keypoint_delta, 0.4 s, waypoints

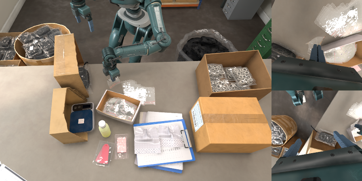R -287 611 831, 0 100 0, 74 0 -67, 110. L -129 809 587, 0 100 2, 58 2 -82, 2. Camera 928, 1 85 53, 100 -1 0

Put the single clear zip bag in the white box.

R500500500 L515507397502500507498500489
